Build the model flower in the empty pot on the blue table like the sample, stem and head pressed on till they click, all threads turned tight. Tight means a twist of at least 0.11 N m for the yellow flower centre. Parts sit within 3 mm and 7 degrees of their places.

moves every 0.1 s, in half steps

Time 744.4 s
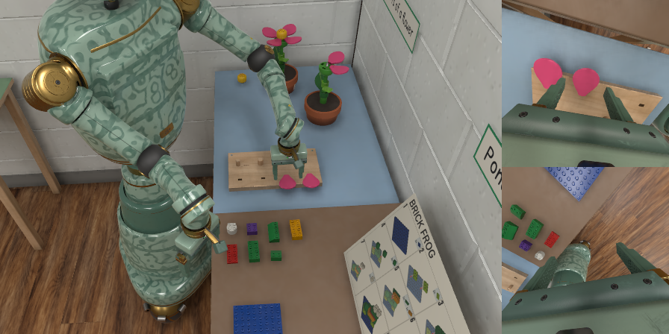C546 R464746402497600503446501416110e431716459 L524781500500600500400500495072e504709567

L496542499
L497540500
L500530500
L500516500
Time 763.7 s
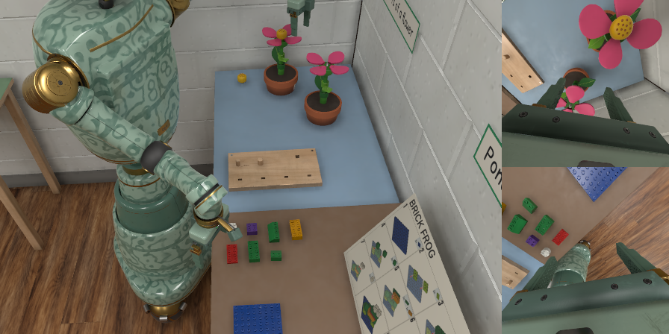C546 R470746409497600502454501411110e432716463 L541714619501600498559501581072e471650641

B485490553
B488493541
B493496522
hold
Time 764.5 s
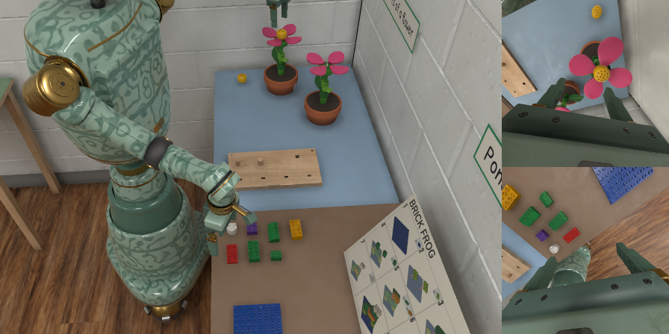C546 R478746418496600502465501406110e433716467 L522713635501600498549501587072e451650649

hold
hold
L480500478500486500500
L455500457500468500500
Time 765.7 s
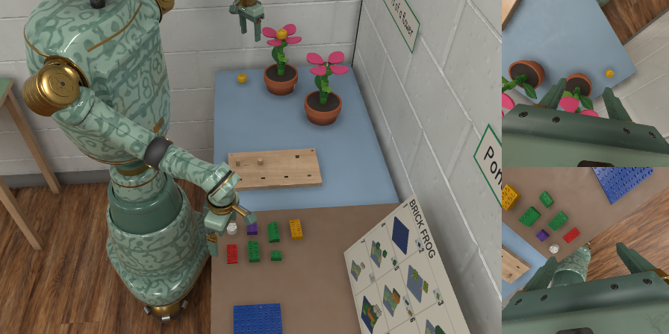C546 R478746418496600502465501406110e433716467 L495721623501600500437501578069e436630648

L454532517499410501500
L458536524499410501500
L462542531499410501500
L465550536499410501500
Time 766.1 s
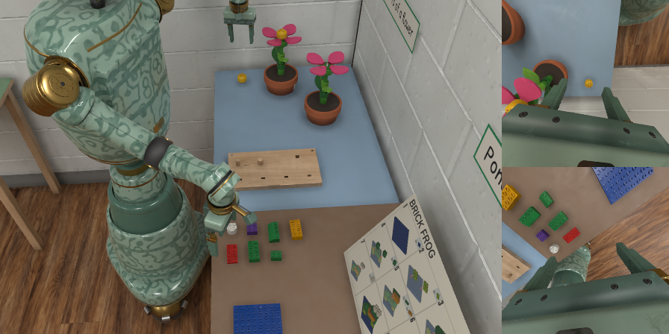C546 R478746418496600502465501406110e433716467 L485730629501600500401501514065e435626646

L468558542499410501500
L474566547499410501500e519522507
L480578556499410501500e521538512
L484588560500412500500
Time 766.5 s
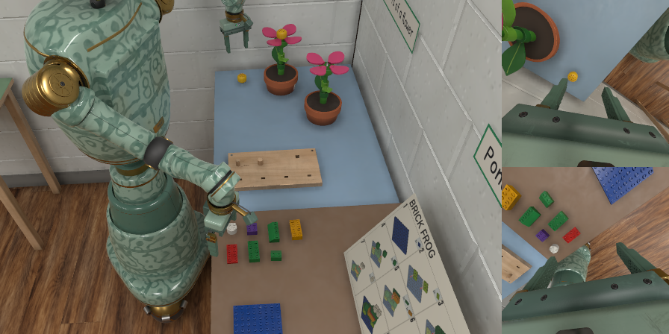C546 R478746418496600502465501406110e433716467 L480745640500600500413500450065e438630647

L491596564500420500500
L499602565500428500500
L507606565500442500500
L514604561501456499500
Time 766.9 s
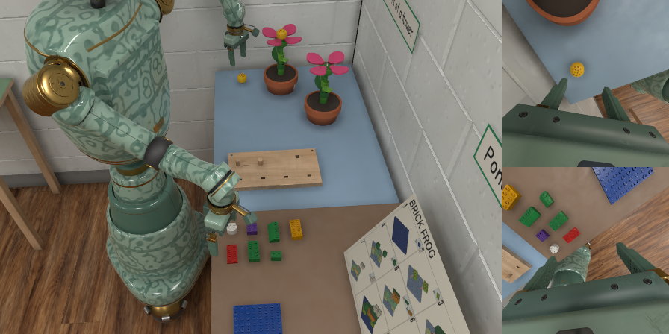C546 R478746418496600502465501406110e433716467 L480767653499600500447499415065e447645649

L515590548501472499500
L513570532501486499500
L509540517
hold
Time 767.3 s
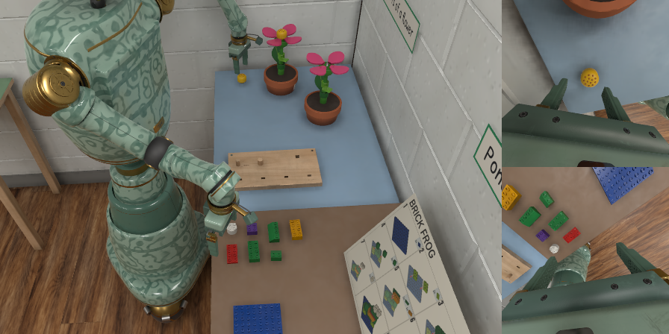C546 R478746418496600502465501406110e433716467 L483780659500600500455500411065e452660648

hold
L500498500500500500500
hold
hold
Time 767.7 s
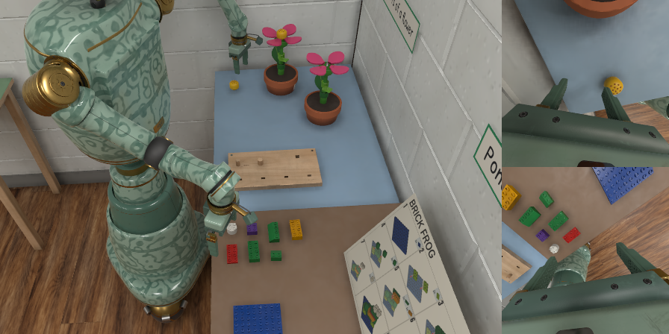C546 R478746418496600502465501406110e433716467 L483780659500600500455500411065e452660648

hold
hold
L487494479
L475488457
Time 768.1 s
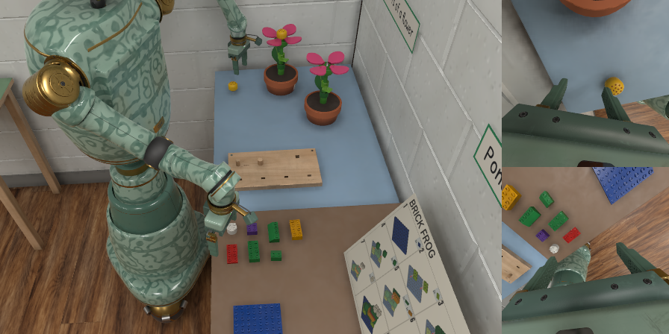C546 R478746418496600502465501406110e433716467 L481779656500600500455500411065e452659649

L463484437
L460486429
L466500440
L478514459
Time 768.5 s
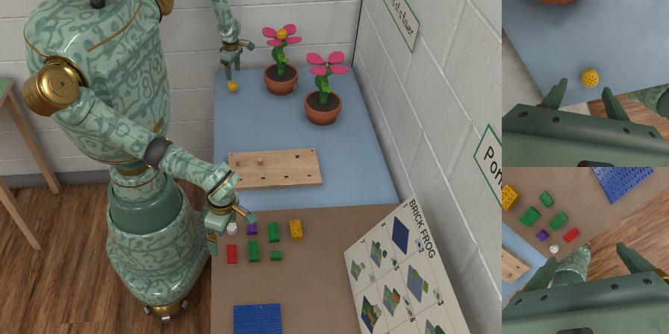C546 R478746418496600502465501406110e433716467 L474777645500600501455501411065e451654649

L490514479
L496506493
hold
hold
L499520501
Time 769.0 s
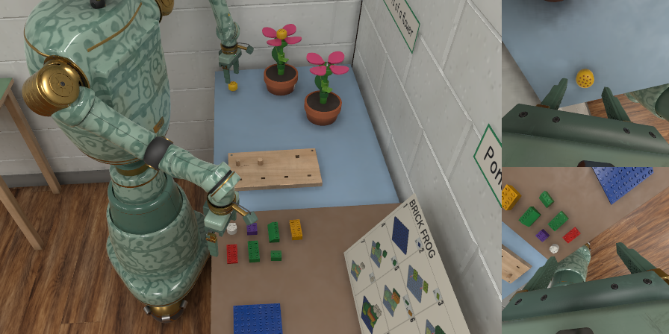C546 R478746418496600502465501406110e433716467 L473779642500600500455500411065e451656649

L499540501
L499548499
L500544500
L500530500
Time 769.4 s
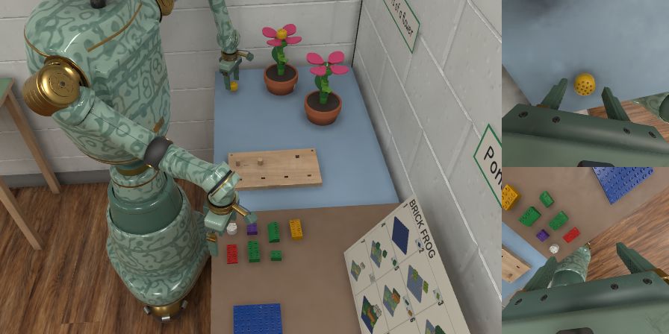C546 R478746418496600502465501406110e433716467 L473788642500600500455500411065e453664648

L500516500
L500506500
L500502500
hold
